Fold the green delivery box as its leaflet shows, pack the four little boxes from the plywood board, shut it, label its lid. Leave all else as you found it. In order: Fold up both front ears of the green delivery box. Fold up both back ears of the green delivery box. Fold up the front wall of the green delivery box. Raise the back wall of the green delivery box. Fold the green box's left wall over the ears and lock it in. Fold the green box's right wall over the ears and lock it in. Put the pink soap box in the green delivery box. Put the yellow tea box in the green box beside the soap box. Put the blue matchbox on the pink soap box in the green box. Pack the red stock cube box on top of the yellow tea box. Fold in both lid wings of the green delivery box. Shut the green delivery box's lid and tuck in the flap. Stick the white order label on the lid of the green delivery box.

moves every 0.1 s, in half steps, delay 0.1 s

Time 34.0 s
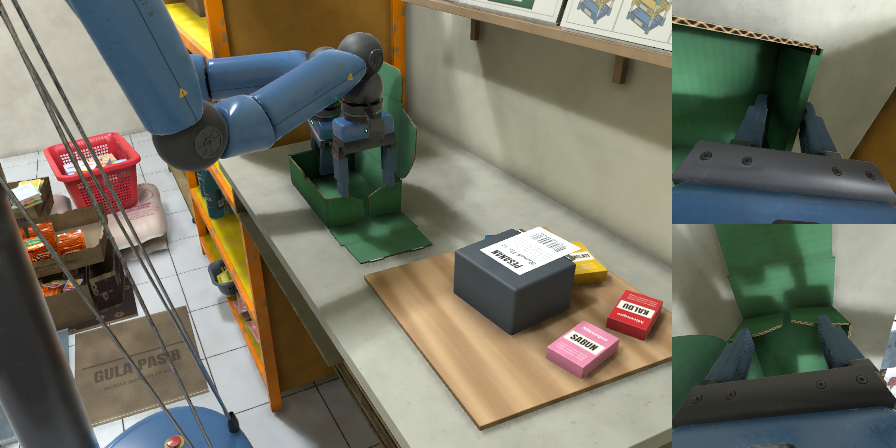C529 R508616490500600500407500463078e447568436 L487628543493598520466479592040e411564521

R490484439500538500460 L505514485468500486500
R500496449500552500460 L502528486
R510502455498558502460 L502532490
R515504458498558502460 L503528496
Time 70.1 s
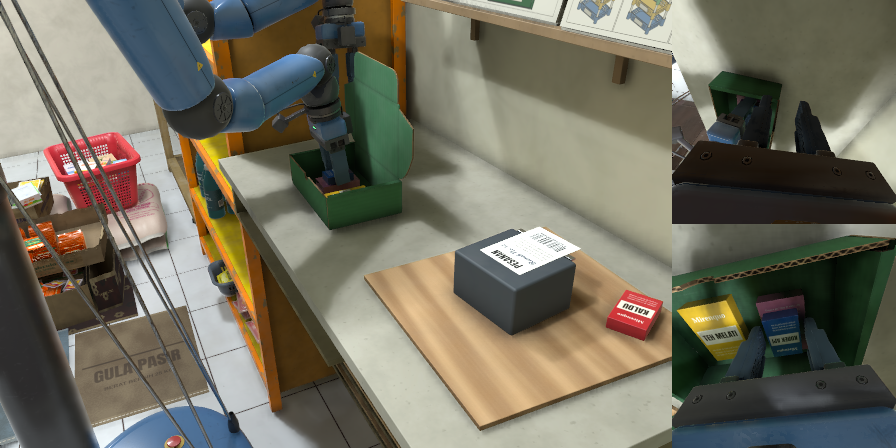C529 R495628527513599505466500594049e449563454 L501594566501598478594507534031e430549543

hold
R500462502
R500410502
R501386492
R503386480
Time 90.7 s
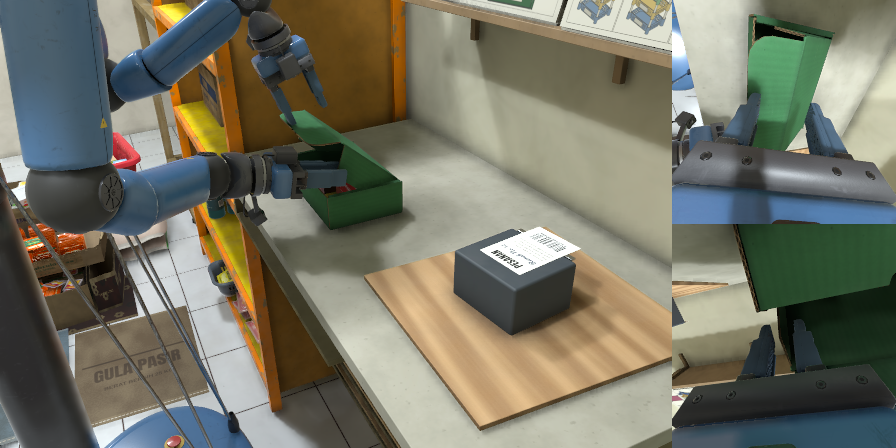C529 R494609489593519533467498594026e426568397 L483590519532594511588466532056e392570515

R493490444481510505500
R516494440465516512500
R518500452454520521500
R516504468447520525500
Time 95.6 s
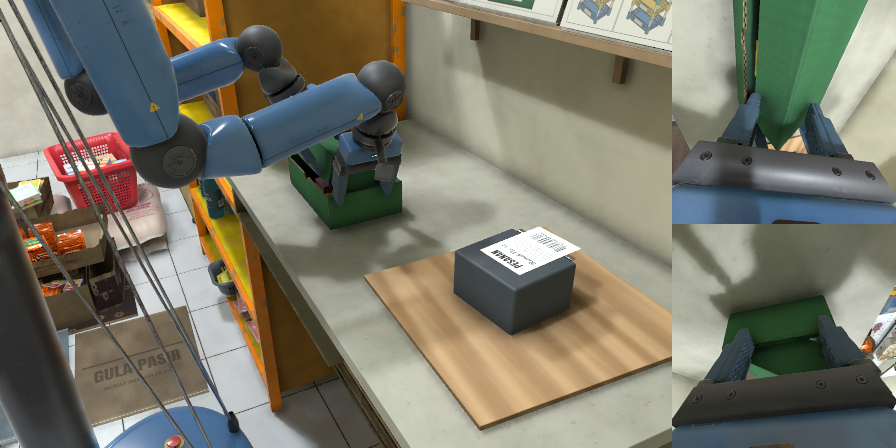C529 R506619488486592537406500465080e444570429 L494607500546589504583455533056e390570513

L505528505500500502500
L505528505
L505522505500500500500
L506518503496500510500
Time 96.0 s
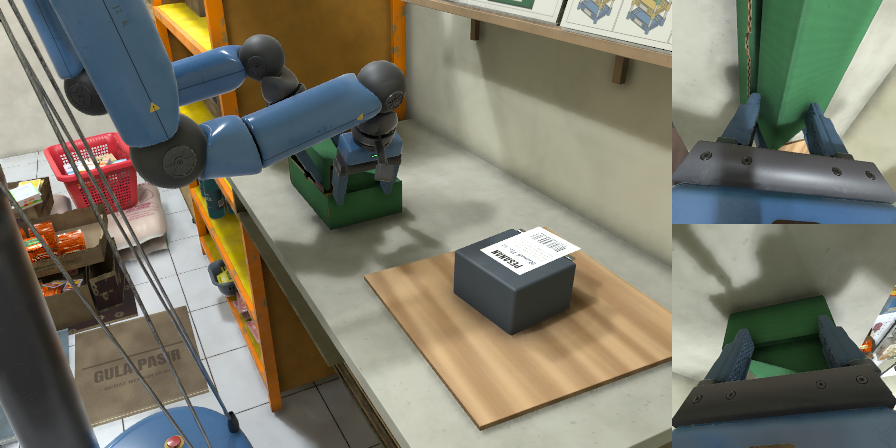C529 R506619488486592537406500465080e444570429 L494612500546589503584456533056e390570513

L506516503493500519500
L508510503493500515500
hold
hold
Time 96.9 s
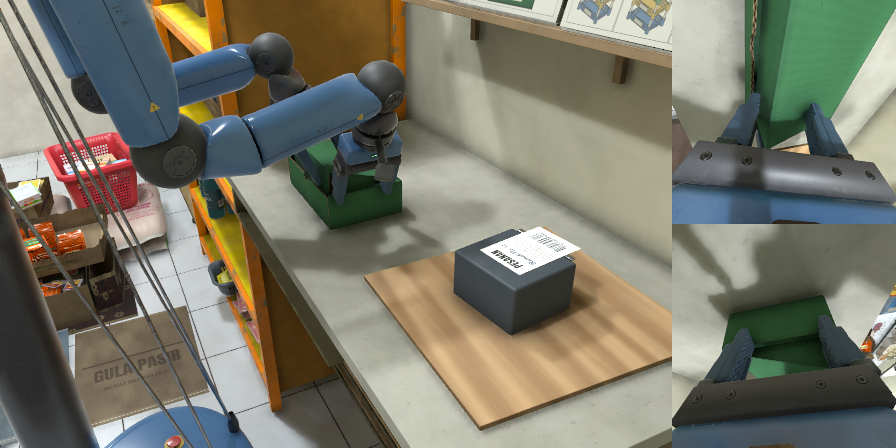C529 R506619488486592537406499465080e444570429 L494613500539592500587464534056e393570513

hold
L504502503500500500500
hold
hold
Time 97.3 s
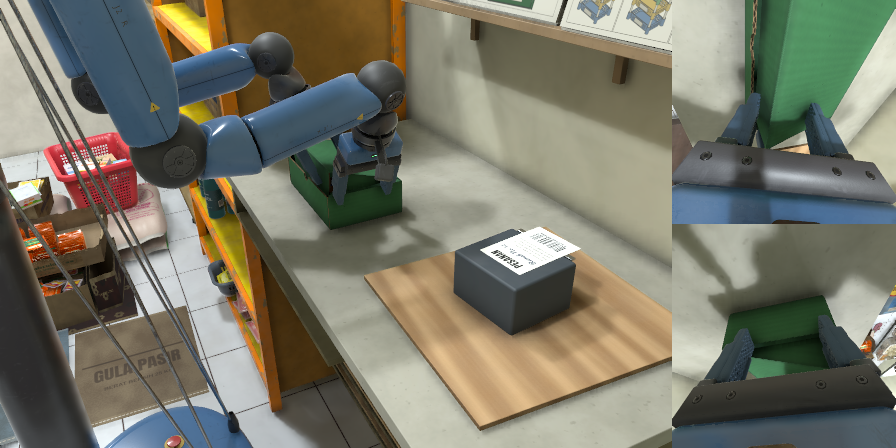C529 R506619488486592537406499465080e444570429 L494613500538592500587464534056e393570513

hold
hold
hold
hold
hold
L504502503500500500531
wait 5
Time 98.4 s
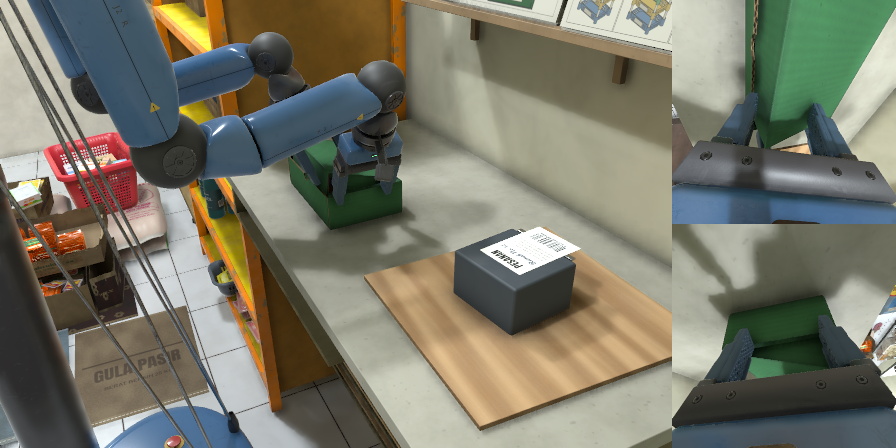C529 R506619488486592537406499465080e444570429 L493613500539592500587464534076e393570513

hold
hold
L504502501
L497510506507498509500
L488522512519492519500
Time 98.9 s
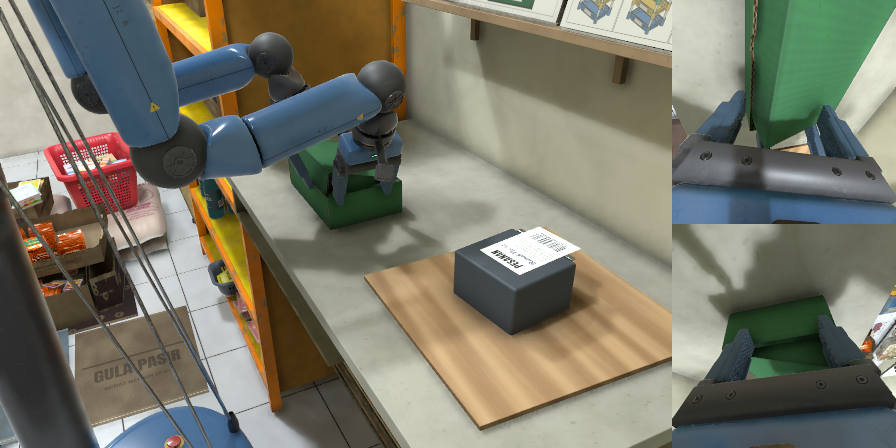C529 R506619488486592537406499465080e444570429 L493613501538593501587464534087e394569512

L486526510517492521500
L489526506505496519500
R500516498496500497500 L491528507497498520500
R498506498498500500500 L493530507493498517500
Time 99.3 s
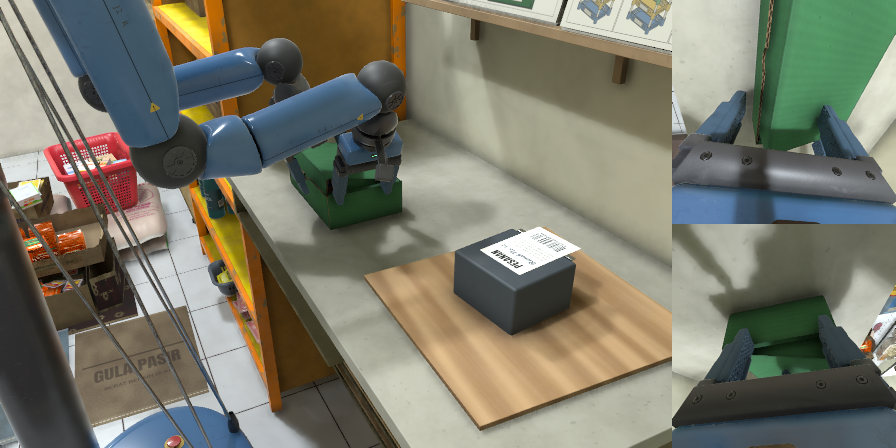C529 R506619488486592537406500465080e444570429 L490618502524596510590474535088e399568511

R499494496 L495524507494500511500
R501482492 L497512506497500506500
R505456493497506493500 L493494505499500506500
R505428495494516487500 L492472511496498510500
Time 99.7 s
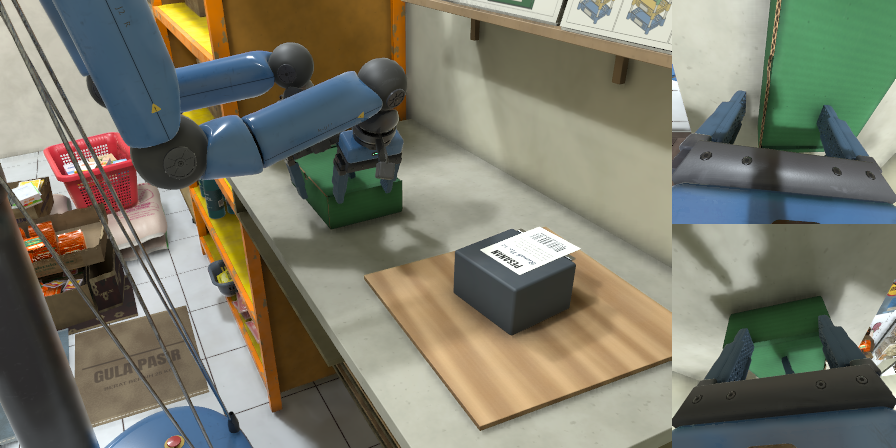C529 R506615487486592536406500465080e443570428 L490620503518598508591480536088e400568511

R509424495490530478500 L494456534497498508500
R515434494485542469462 L491454567497500506460
R522446488484550465500 L490464592497500506460
R530452477484552465500 L497480603497500506460
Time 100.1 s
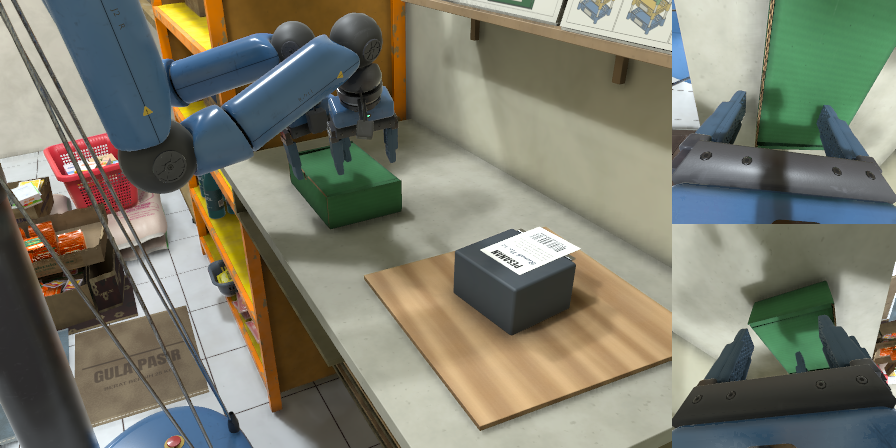C529 R509600485513595528402516490080e438571427 L488611513513599505592486537087e402568515

R540462466484550465500 L503490604499500506500
R549474460484550463500 L507494605499500504500
R552484454484550463500 L507494601499500504460
R551490452484550463500 L506494594499500504460
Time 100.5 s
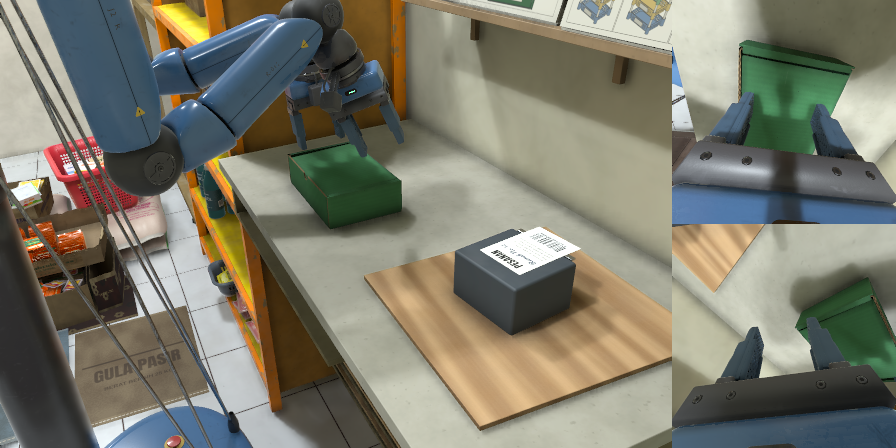C529 R518592478546589505413543523042e435571426 L488609536509600503593490537056e407566521

R549494451482550462500 L503496578501500504460
R547494451482552464500 L500498557502500502460
R545492451484552465500 L501498533
R545492451484550463500 L500498512500500500500
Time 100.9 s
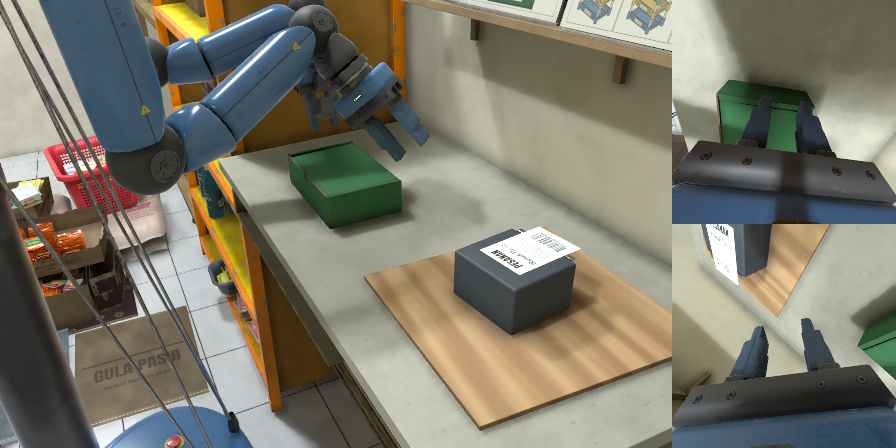C529 R529591467564572473442568545042e438570429 L489608552507600503593493537018e410564526

R543492449482550462500
R541492448482550464500
R541492450484552465500
R539490452484552463500
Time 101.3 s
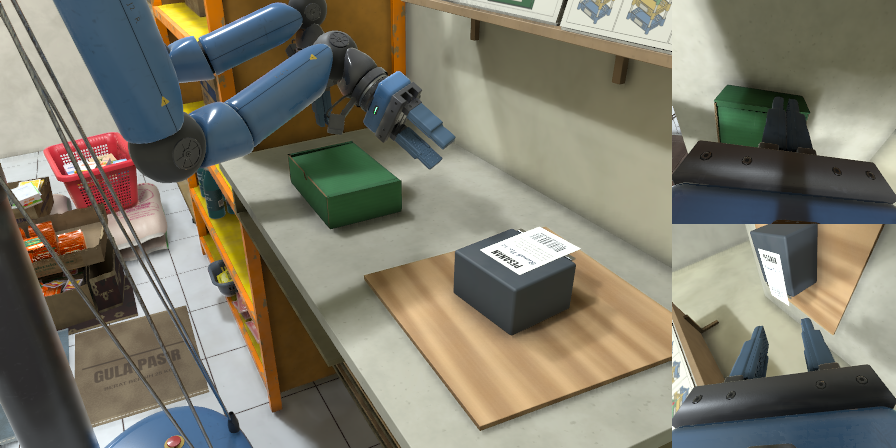C529 R538589456564548439483585550042e446568437 L489608552506600503593493537005e411564526

R536490455482550462500
R534492455484550463500
R532492457486548465500
R527494460485544469500
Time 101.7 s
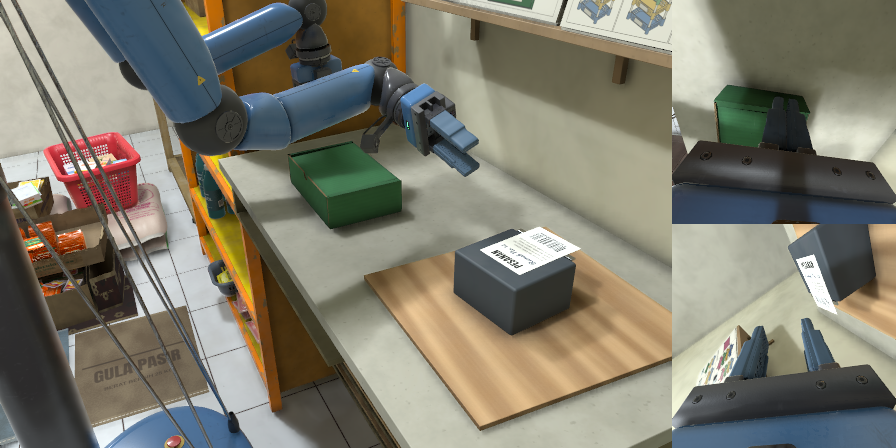C529 R547587445544523413526589537042e462562447 L489608552507600503593493537005e411564526

R519496471490532478500
R508498487496516489500 L500500500
hold
hold
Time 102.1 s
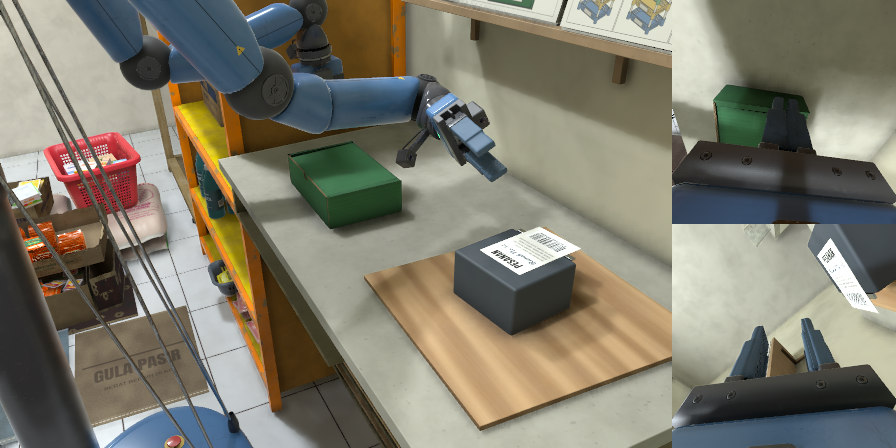C529 R550586441529511405544586523042e472556452 L489608552506600503593493537005e411564526

hold
hold
R500502500
hold
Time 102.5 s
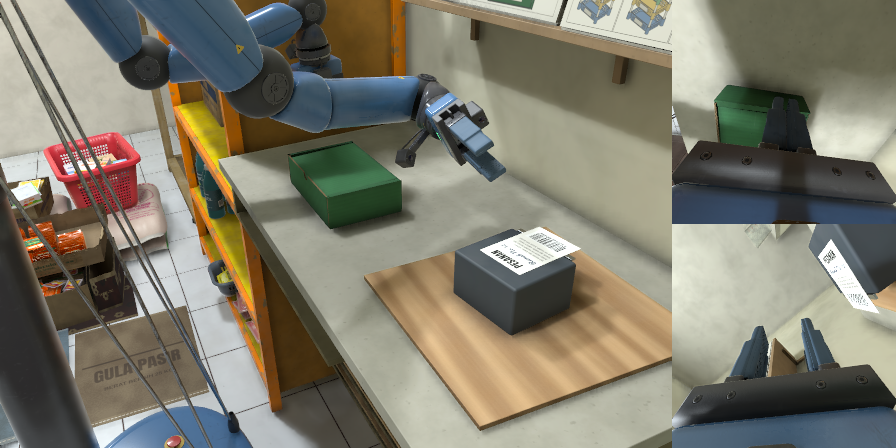C529 R550586441529512405544586524042e471556451 L489608552507600503593493537005e411564526

hold
hold
hold
R497500495 L501500496 B501500501
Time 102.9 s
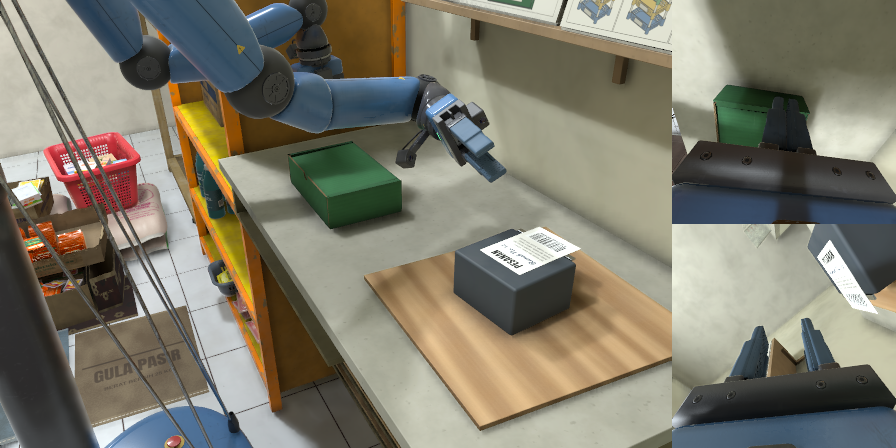C529 R550586441529512405544587524042e471556451 L489608552506600503593493537005e411564526

R494500487500502500500 L502500490500502500500 B502500504
R490500476500504500500 L505500483500504500500 B504500509
R484500465500506500500 L506500475500506500500 B507500513
R480500456500506500500 L506500469500506500500 B509499516
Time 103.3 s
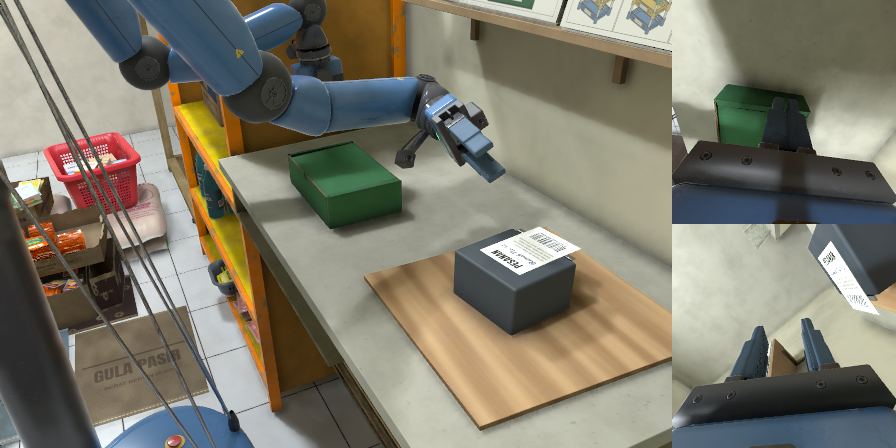C529 R549586440529512405544586524042e470558451 L489608552507600503593493536005e411564527

R479500451500506500500 L507500467500506500500 B510499518
R478500448500508500500 L507500465500508500500 B510500520
R478500450500508500500 L506500464500508500500 B509500519
R478498456500508500500 L504500466500508500500 B508500517
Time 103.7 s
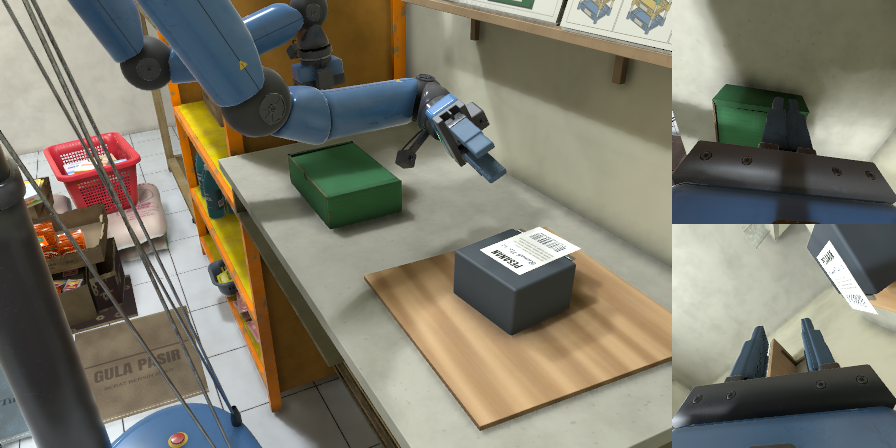C529 R550586441529512405544586525042e469563450 L490608552506600503593493537005e410564527

R479498460500506500500 L503500472500506500500 B508499515
R486500469498504499500 L501498480500504500500 B506500512
R493500481 L501500488 B503500507
L502500494
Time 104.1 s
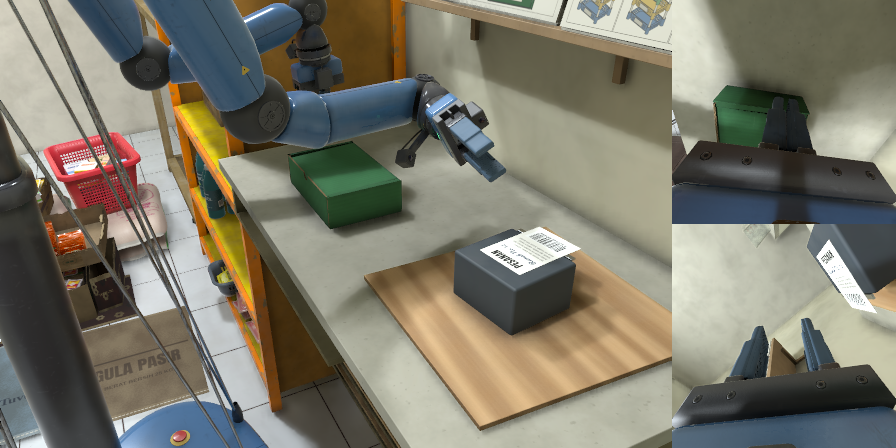C529 R550586441529512405544587524042e469565451 L489608553506600503593493537005e410565528

hold
hold
hold
hold
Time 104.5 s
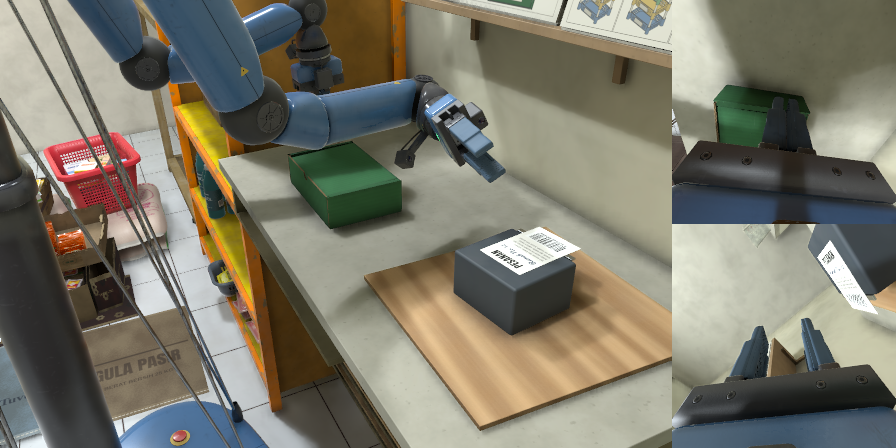C529 R550586441529511405544587524042e469565451 L489608552507600503593493537005e410564528

hold
hold
R500498500e498506499 L500498500e502506501
Re497516497 Le504514501
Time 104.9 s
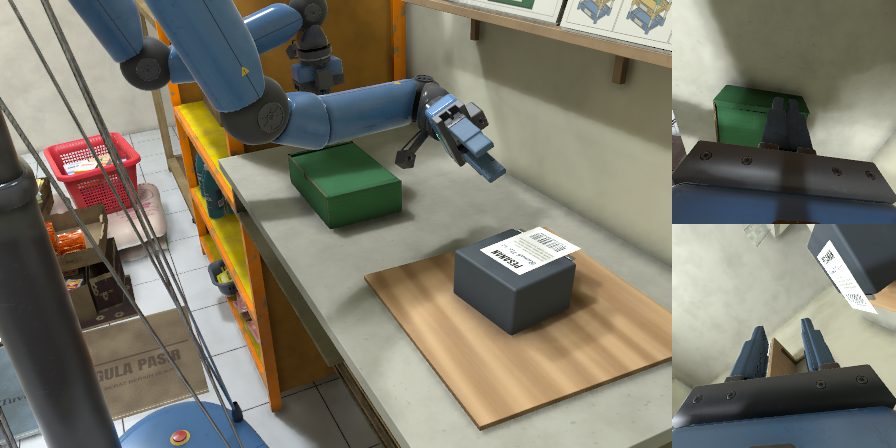C529 R550586441529511405544587524042e469565451 L489608552506600503593493537005e410565528

Re497526497 Le506522502
Re497532497 Le506528502
Re497536497 L500498500e508530502
Re497536497 Le510530503
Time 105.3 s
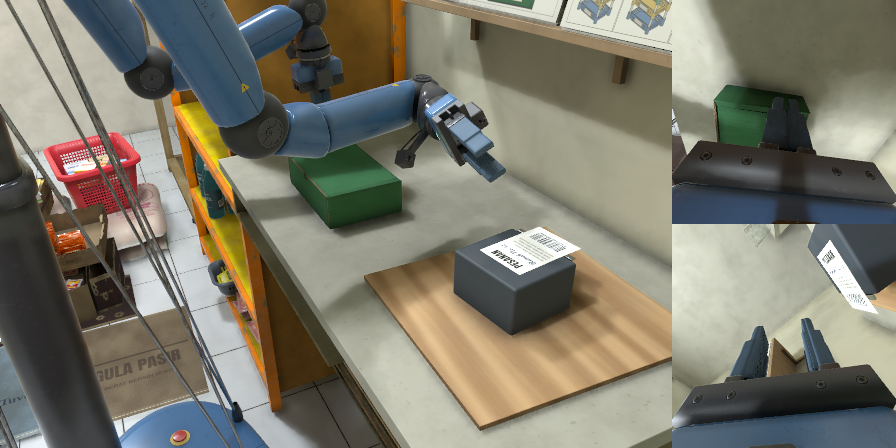C529 R550586441529512405544586524042e468572450 L489608552507600503593493537005e412571528

Re498532499 Le510528503
R498500499e498526499 L500500500e508522502
Re500516500 Le504514501
hold
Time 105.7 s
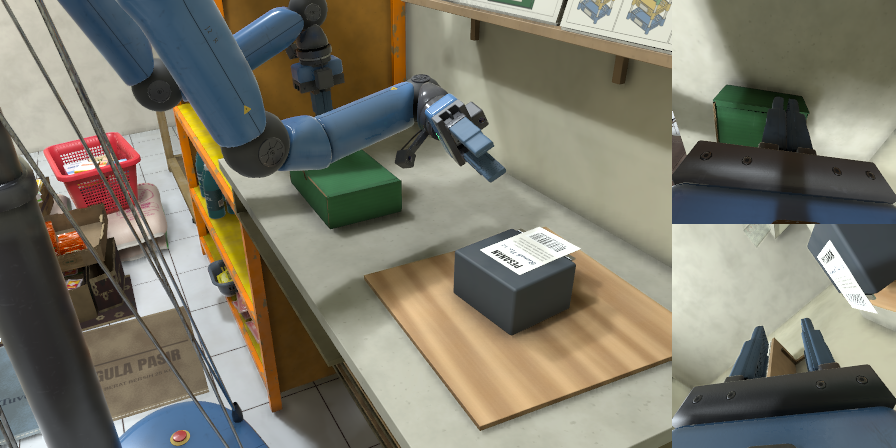C529 R550586441529512405544587524042e468578450 L489608552506600503593493537005e413576529

hold
hold
hold
R524542509
R549582519
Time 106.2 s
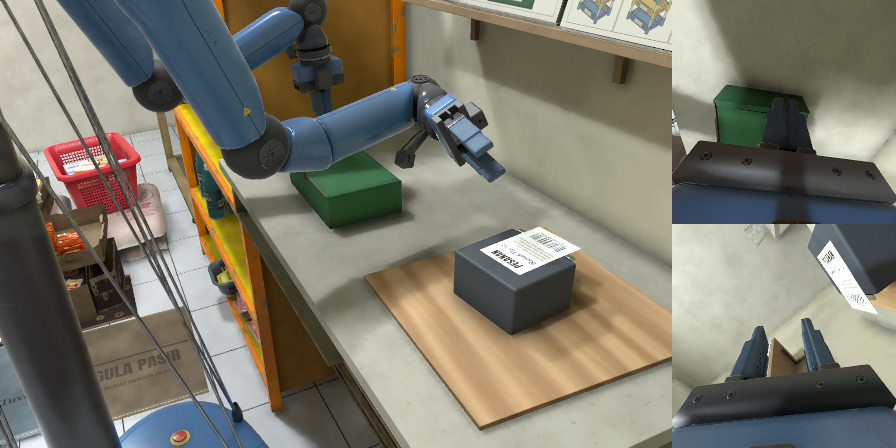C529 R552590442529511405544587524042e470577451 L489608552507600503593493537005e413576529

R552584522
R544572519502502501500
R535562515
R528548512
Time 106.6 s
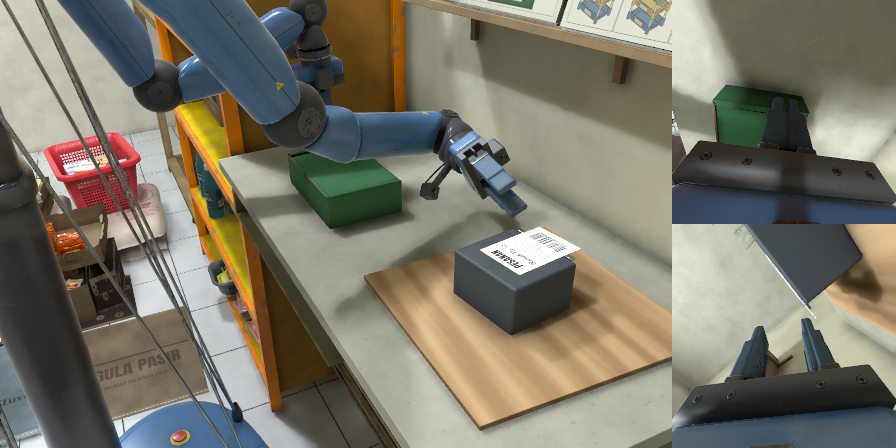C529 R562606446528511405545586523042e485567461 L490608553506600503593493537005e413576529

R519536508
R510522503
hold
R500502500501500502500
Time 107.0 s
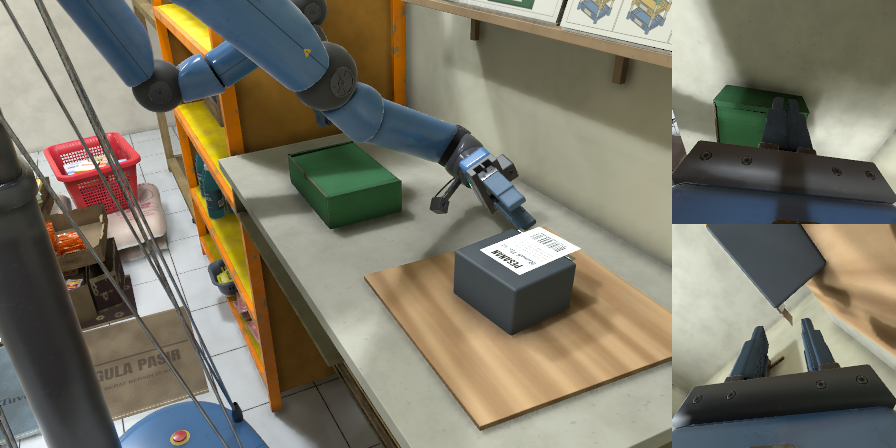C529 R565611447528511405544586524042e494559466 L489608552506600503593493537005e413576529

hold
hold
R508500479500498500500
R517498457
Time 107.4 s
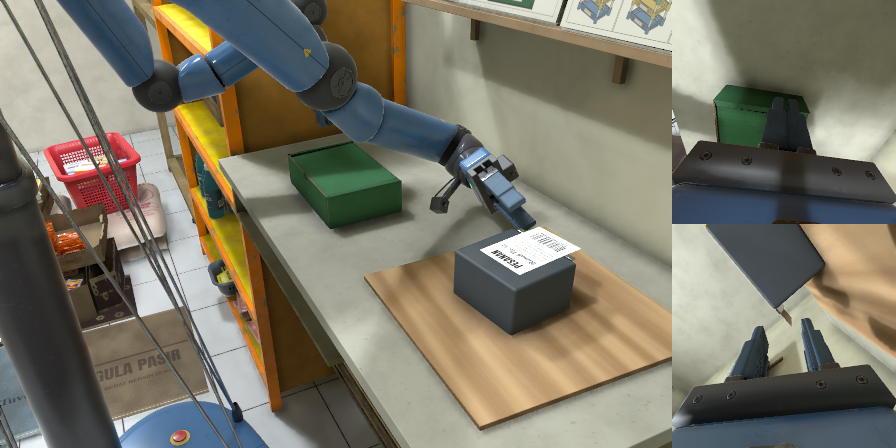C529 R565611445529512405544587524042e493560464 L489608553506600503593493537005e413576529

R516498453500498500500
R516498461
R513500470
R508500479
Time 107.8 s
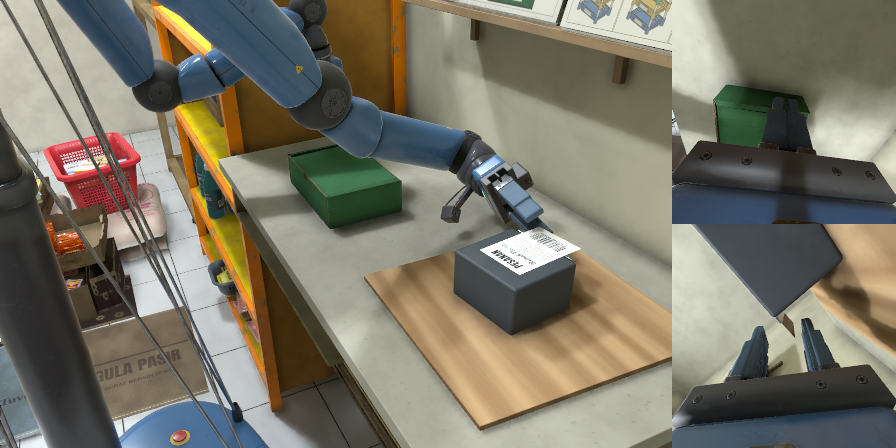C529 R569611436529512405543587525042e491564458 L489608552506600503593493537005e413576529

R505500491
hold
hold
hold
R499500498500500500460
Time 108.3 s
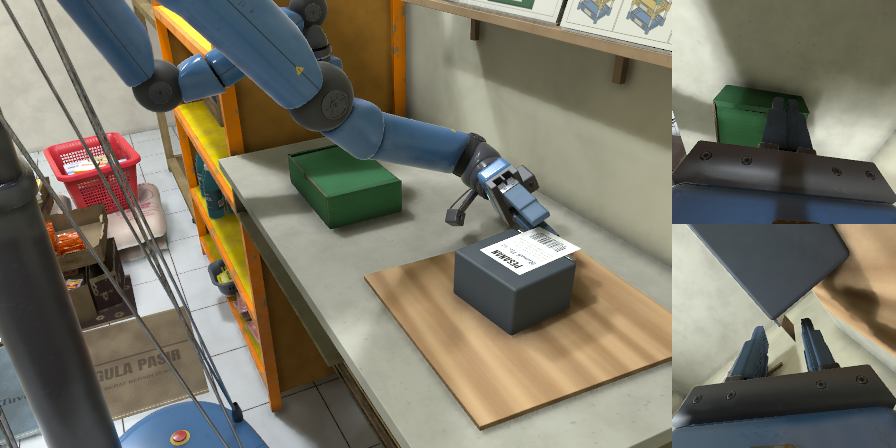C529 R570611435530512405543587524042e491564458 L489608552506600503593493537005e413576529

R499500498500500500460
R500498500500500500460
R499498502500500500466
hold
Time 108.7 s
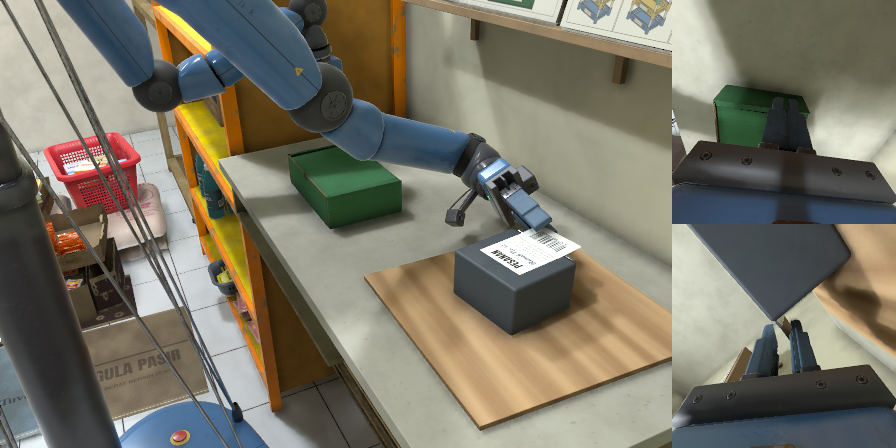C529 R570611435529512405543587524007e491564458 L489608552506600503593493537005e413576529

hold
hold
hold
R505492504
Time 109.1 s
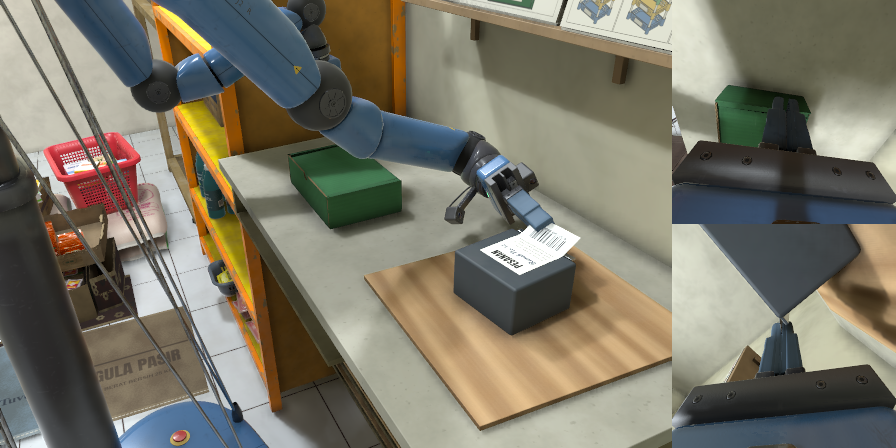C529 R569610435529511405543587523000e491564458 L489608552507600503593493537005e413576529

R507454506
R510420509
R500428513507488498500
R492448519513474498500
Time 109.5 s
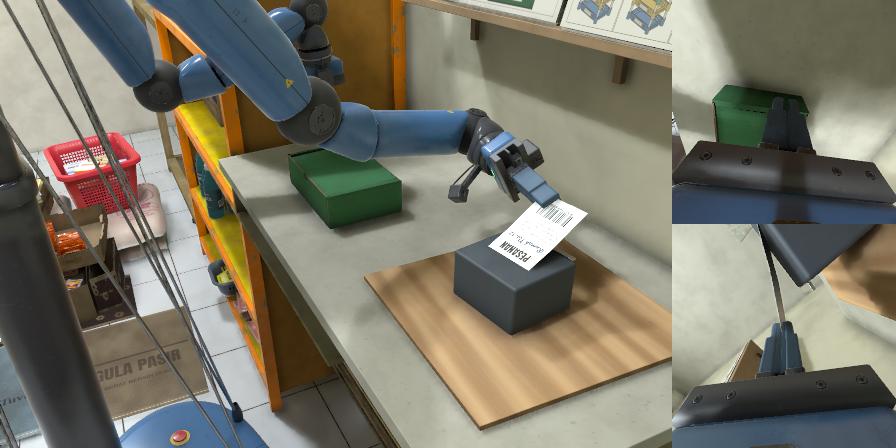C529 R571597437533514407542586528000e483570454 L490608553506600503593493537005e413576529

R487462523517466499500
R480474534519456499500
R472484544523448500500
R464492550524442503500
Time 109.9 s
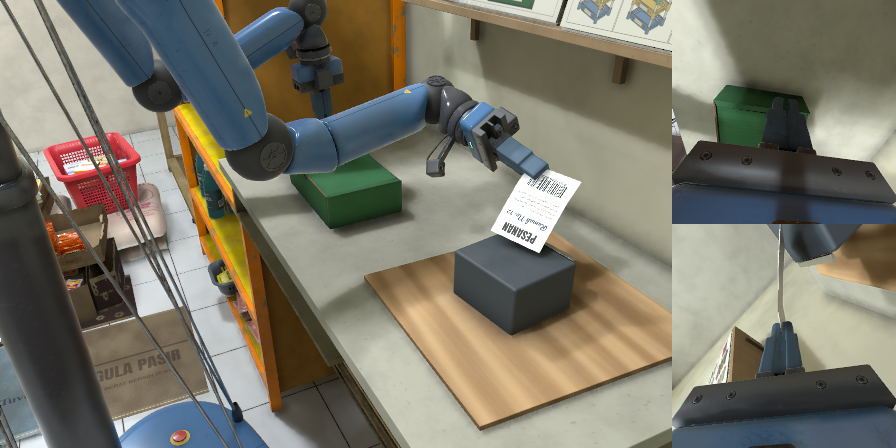C529 R566591444561528425529580553000e464580445 L489608552506600503593493537005e413576529

R461498553524442505500
R459500555522442509500
R456500556520442510500
R453502559518442510500
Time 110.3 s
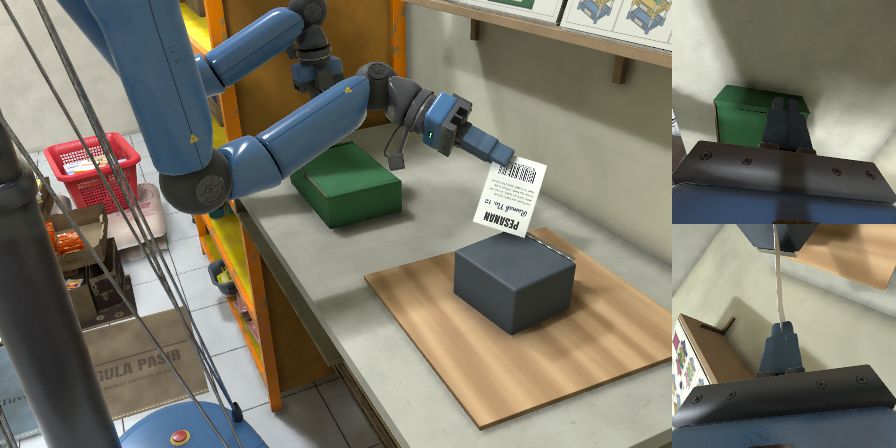C529 R557591456583542464496569572000e444583433 L489608552506600503593493537005e413576529

R451502561518440509500
R449502560516440511500
R447500559514440510500
R445502559510438507500
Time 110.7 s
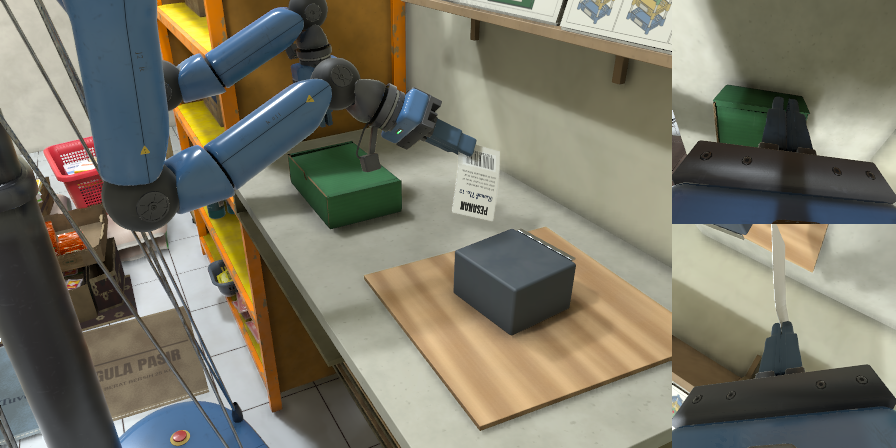C529 R546591470586550509458559569000e430582424 L489608552506600503593493537005e413576529

R443502560507436504500
R443502558504438499500
R444504556503438497500
R444506554506436495500
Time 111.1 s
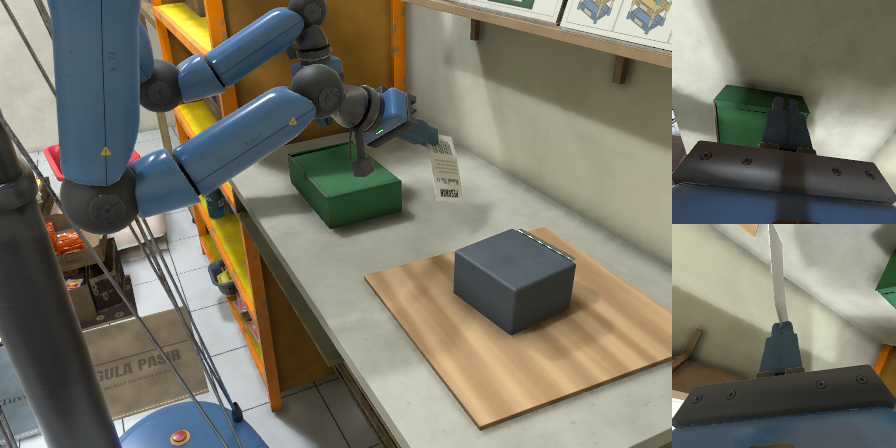C529 R533591483572549549431557544000e420580421 L489608552506600503593493537005e413576529

R442504556509436492500
R440504553511438493500
R440504553512438493500
R441504551515438492500
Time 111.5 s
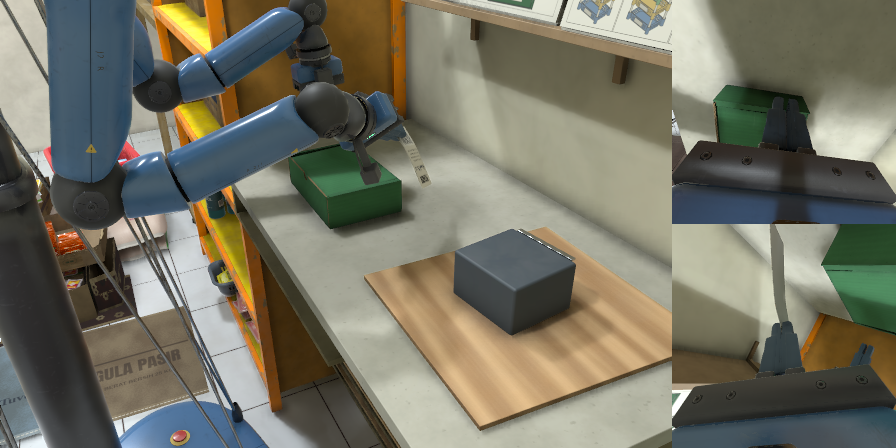C529 R520592495544541580421560513000e419580424 L489608552506600503593493537005e413576529

R438504548518438495500
R438502546520438497500
R439500545520438497500
R443500539519442499500
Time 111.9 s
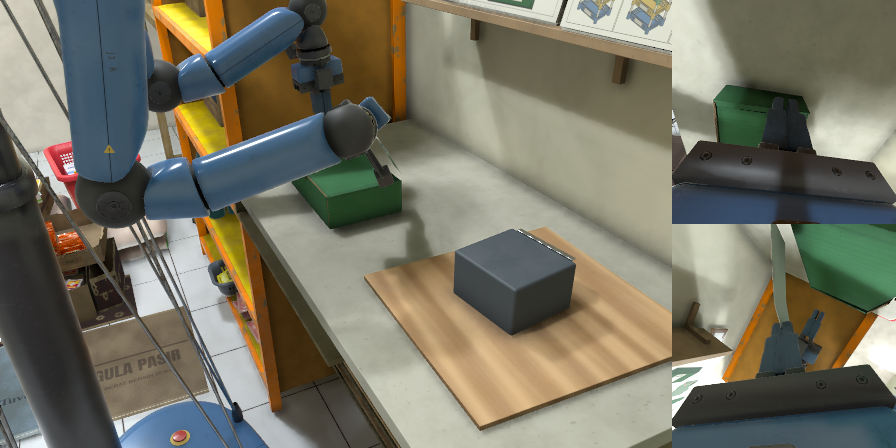C529 R506591505504527596424563485000e427582427 L489608552506600503593493537005e413576529

R449502533518450503500
R470502518510468503500
R490502505
hold
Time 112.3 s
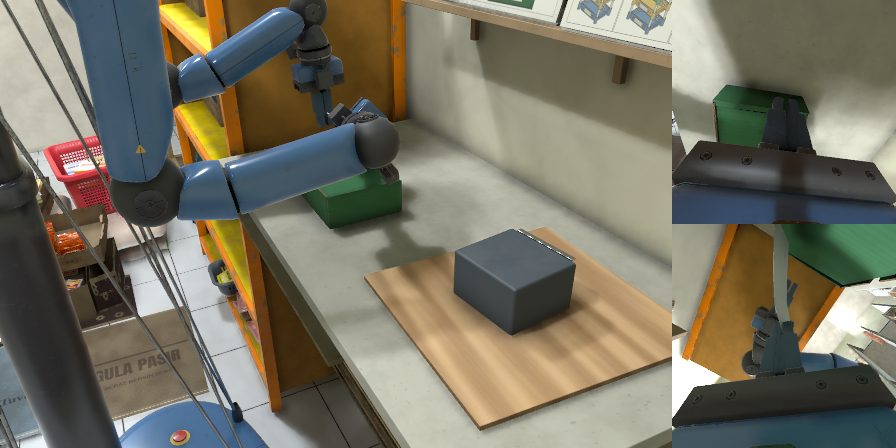C529 R499592510480519596429565473000e434583429 L489608552506600503593493537005e413576529

R498500499
R498502499 L501500496
R492524498499500502500 L517502470501500496500
R485546495 L537504438502502494500
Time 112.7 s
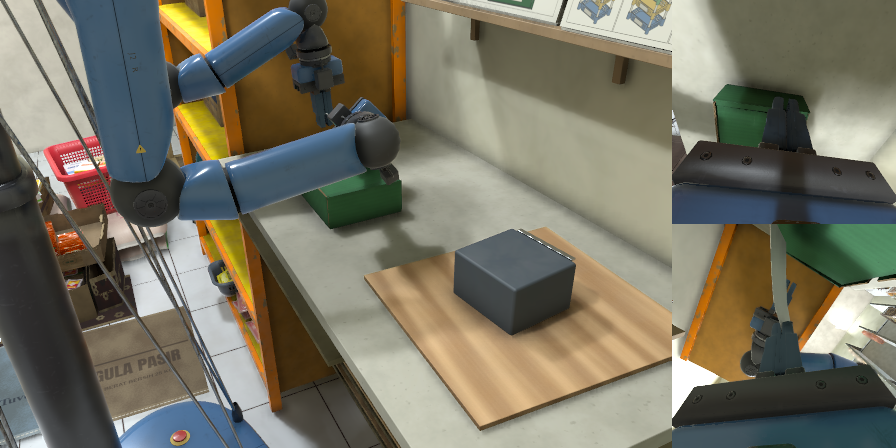C529 R498594509480519596428564472000e434583429 L491608550508600504592491537005e413576528

R476556491499500502500 L542504423499502502500
R469560487499500504500 L542504421498500508500
R469558487 L542504421496500507500
R476550491499500502500 L542506423
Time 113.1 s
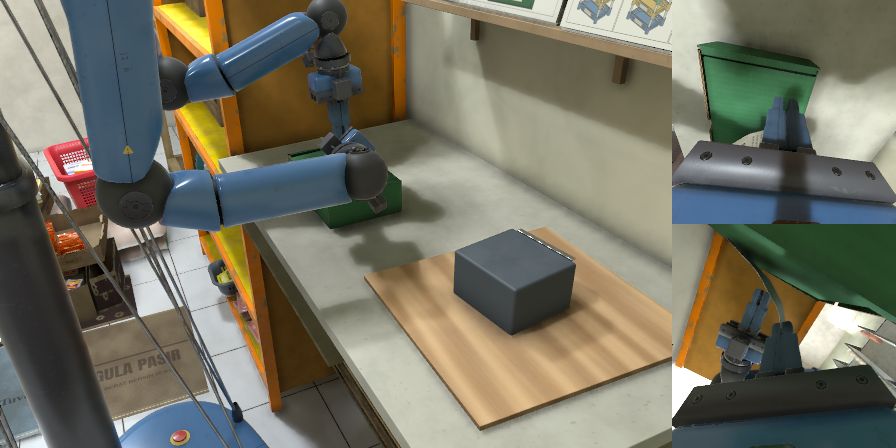C529 R492607507480519596427562472000e429582427 L500609532504600502593495536005e421572523

R485530494 L540508426498502501500
L539512432
L527520452
L514530475499500502500
